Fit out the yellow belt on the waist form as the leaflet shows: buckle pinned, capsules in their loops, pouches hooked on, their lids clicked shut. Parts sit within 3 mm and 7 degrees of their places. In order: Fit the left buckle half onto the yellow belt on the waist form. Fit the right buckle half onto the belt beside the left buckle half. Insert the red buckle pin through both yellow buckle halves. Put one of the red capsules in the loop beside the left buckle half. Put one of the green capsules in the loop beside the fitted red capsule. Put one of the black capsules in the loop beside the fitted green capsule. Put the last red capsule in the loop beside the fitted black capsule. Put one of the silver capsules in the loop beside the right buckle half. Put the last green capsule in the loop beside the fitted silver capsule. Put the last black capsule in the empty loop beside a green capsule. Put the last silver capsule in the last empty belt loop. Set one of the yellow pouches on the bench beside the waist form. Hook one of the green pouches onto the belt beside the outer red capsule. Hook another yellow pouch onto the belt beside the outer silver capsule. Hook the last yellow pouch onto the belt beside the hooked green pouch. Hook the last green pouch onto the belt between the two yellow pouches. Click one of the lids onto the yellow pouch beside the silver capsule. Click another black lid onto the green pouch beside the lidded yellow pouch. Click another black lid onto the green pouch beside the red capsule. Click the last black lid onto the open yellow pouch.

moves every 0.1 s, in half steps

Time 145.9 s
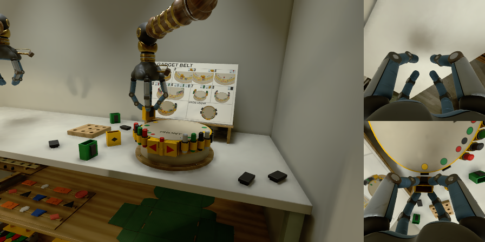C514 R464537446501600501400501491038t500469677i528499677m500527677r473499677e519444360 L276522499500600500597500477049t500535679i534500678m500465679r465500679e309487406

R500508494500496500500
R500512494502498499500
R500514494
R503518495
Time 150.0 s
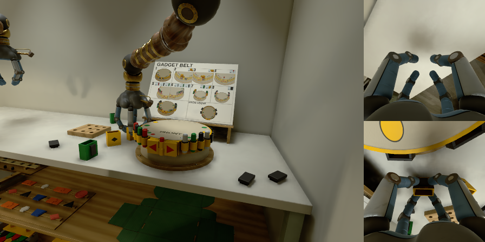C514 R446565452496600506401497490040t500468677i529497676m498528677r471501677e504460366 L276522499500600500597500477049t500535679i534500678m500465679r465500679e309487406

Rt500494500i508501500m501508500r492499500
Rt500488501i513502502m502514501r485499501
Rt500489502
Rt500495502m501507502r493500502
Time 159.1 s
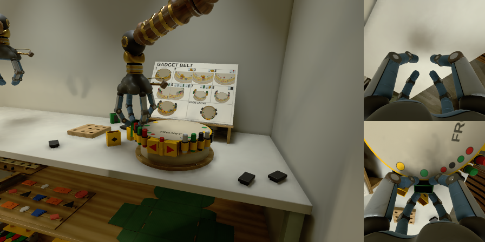C514 R457548426502600502420503440044t500468678i530499678m499532677r469501677e523437357 L276522499500600500597500477049t500535679i534500678m500465679r465500679e309486406

Rt500494501i510501502m502511502r489498502
Rt500496501i510501502m500506501r494500501
R499500496i509500503m500500501r499500501
Ri509500502
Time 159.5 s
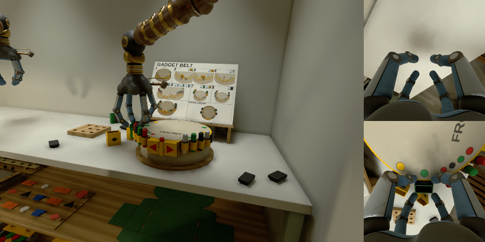C514 R457548427502600502420503440061t500461679i537500677m500542679r459499679e523437357 L276522499500600500597500477049t500535679i534500678m500465679r465500679e309486406

R499498496i508500502
R499490496500502500500i508500503
R499476498502508499500
R498452499502518499500i499500500
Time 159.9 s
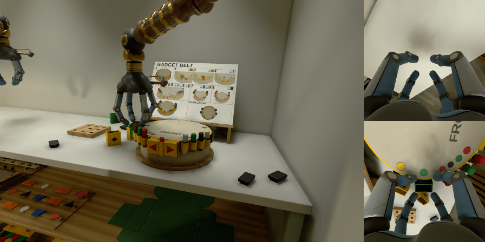C514 R457546426502600503419503442060t500460679i545500680m500540679r460499679e524436356 L276522499500600500597500477049t500535679i534500678m500465679r465500679e309487406

R496434499501526498500i496500499m500501500r500501500
R488434501501530496500
R476446504501534496500i497500499
R459474509501536496500
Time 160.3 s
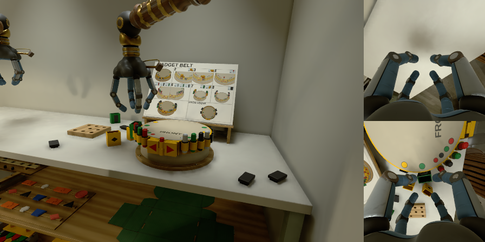C514 R454533427505600503408506462061t500460679i542500679m500541679r460500679e525435356 L276522498500600500597500477049t500535679i534500678m500465679r465500679e309486406

R448500514501538496500
R438516516499538496500
R436522515499536496500
R438526514501536496500
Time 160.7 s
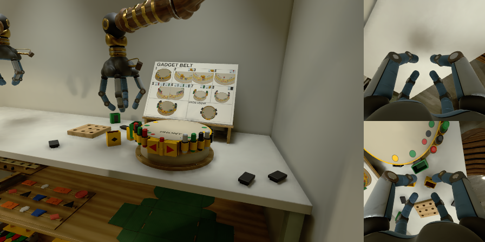C514 R442535430508600500401508490061t500460679i541500679m500541679r460500679e515446365 L276522499500600500597500477049t500535679i534500678m500465679r465500679e309486406

R443530513501534496500
R455536510501530496500
R468540504501526496500
R482542503501520498500
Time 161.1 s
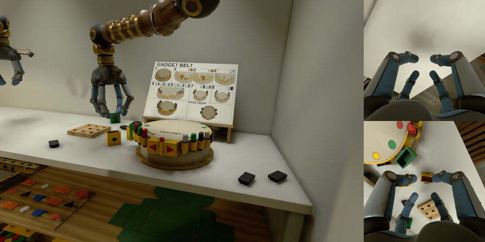C514 R432543433512599498402512514061t500460679i541500679m500541679r460500679e504456370 L276522499500600500597500477049t500535679i534500678m500465679r465500679e309487406

R494540500499514498500
R499530498500510500500
R501516498502506499500
R501506498
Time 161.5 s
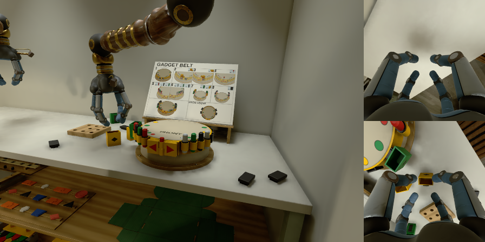C514 R431550433512599496403513523061t500460679i541500679m500541679r460500679e501460370 L276522499500600500597500477049t500535679i534500678m500465679r465500679e309487406

hold
hold
R499504498
R499512498
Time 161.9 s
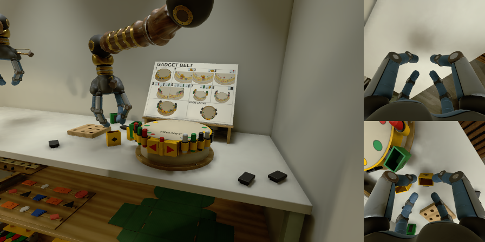C514 R431551433512599497403513523061t500460679i541500679m500541679r460500679e501460370 L276522499500600500597500477049t500535679i534500678m500465679r465500679e309486406

R499522496
R501530498
R501532498502500501500
R499530498
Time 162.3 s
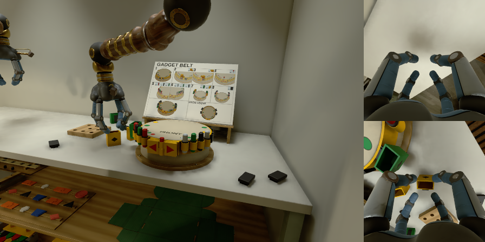C514 R431558433512599497403512523061t500460679i541500679m500541679r460500679e499463369 L276522499500600500597500477049t500535679i534500678m500465679r465500679e309486406

R499526498
R499522498t500503500i497500500m500497500r503500500
R501514498500500500500t500505500i495500500m500494500r505500500
R499508498t500505500i495500500r505500500
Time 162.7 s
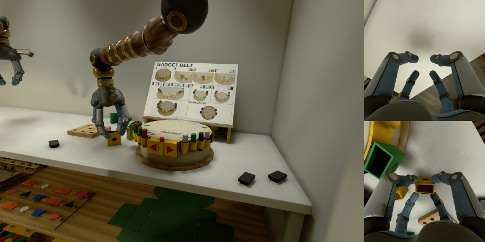C514 R431562433512599497403512523054t500464679i538500679m500537679r463500679e498464368 L276522499500600500597500477049t500535679i534500678m500465679r465500679e309486406

Rt500505500i495500500m500494500r505500500
Rt500505500i495500500m500494500r505500500
Rt500505500i495500500m500494500r506500500
Rt500501499i499500499m500498499r502499499
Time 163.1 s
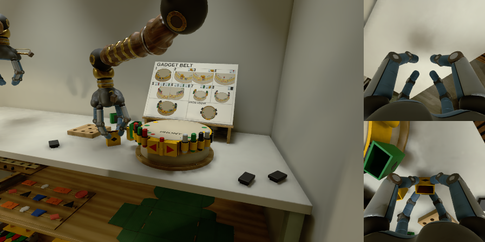C514 R431563433512599497403512523045t500468679i534500679m500533680r467501680e497465368 L276522499500600500597500477049t500535679i534500678m500465679r465500679e309486406

Rt500503498i495500497m500494497r506499497
Rt500506497i490500496m500490495r510499495
R501496498t500508497i488501496m500488495r512500495
R501488496t500508497i490501497r510499496
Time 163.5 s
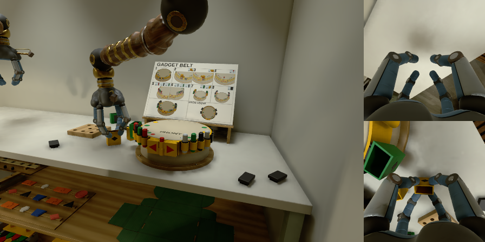C514 R431562433512599497403512523039t500470678i529499677m499529678r470501678e498465368 L276522499500600500597500477049t500535679i534500678m500465679r465500679e309486406

R499474498500498500500i493502497m502491496e509486510
R499450498500494500500e514476515
R504430499500492500500r508497497e520470513
R511416503500490500500i494502497e526462514
